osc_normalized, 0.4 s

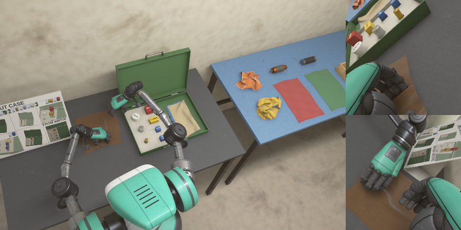R 633 -191 151, 0 0 -100, 20 98 0, 47, tips 15 16 124, 21 78 125, 4 77 126, -12 78 122, -28 80 109. L 575 -48 14, 0 -2 -100, 17 99 -2, 36, tips 15 -26 123, 21 -76 125, 4 -77 125, -12 -78 121, -28 -80 109. Base. Camera -244 205 1637, 40 -37 -83, -53 -84 12

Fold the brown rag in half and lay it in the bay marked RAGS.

[0.000, 0.000, 0.000, 0.000, 0.000, 0.000, 0.03, 0.000, 0.000, 0.000, 0.000, 0.000, 0.000, 0.000, 0.000, 0.000, 0.000, 0.000, 0.000, 0.000, 0.000, 0.000, 0.005, 0.016, -0.003, 0.000, 0.000, 0.000, -0.07, 0.002, 0.024, 0.002, 0.000, 0.000, 0.000, 0.000, 0.011, 0.005, 0.000, 0.006, 0.000, 0.000, 0.006, 0.001, 0.000, 0.000, 0.000]
